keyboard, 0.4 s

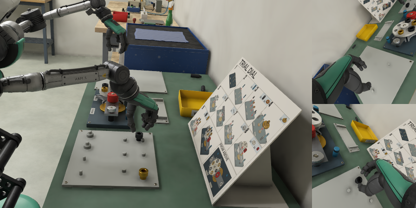R -11 457 864, -1 100 1, 81 0 58, 29, tips 15 25 124, 24 69 125, 6 69 125, -10 40 66, -22 39 60. L -155 368 1439, 1 100 0, -93 0 37, 45, tips 15 -16 124, 24 -76 125, 6 -76 125, -10 -41 66, -21 -39 60. Base. Camera 505, 3 40 92, 100 -9 0

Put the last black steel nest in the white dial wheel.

R> f21 x8 thumb 1 5 0 index 0 -4 0 middle 0 -5 0
